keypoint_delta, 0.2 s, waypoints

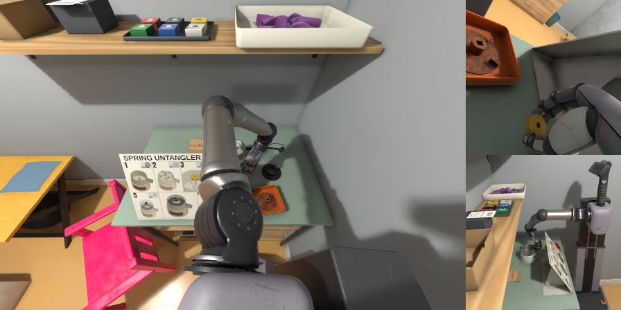R 93 627 407, 0 100 0, -70 0 -72, 20, tips 13 23 104, 20 55 105, 5 56 105, -8 36 47. Base. Head -86 52. Camera 693, 0 79 62, 100 0 0

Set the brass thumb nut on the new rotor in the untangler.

R497436504487500490515499505t502520493i499490497m501490496r500499501
